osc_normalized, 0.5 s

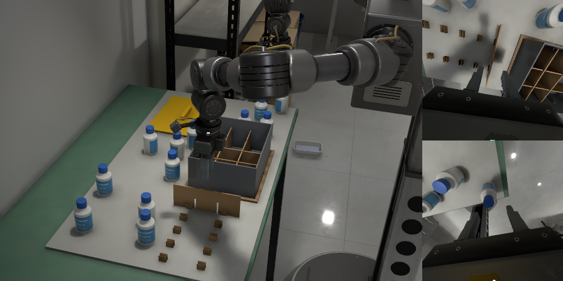R 373 -260 987, -21 0 -98, -1 -100 0, 59. L 475 398 989, 0 0 -100, 2 -100 0, 40. Base. Camera 140 1561 1824, 23 -82 -52, -96 -28 2

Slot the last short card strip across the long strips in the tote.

[0.000, 0.000, 0.000, 0.000, 0.000, 0.000, -0.08, 0.004, 0.008, -0.007, -0.006, 0.007, -0.004, 0.28, 0.000, 0.000, 0.000]
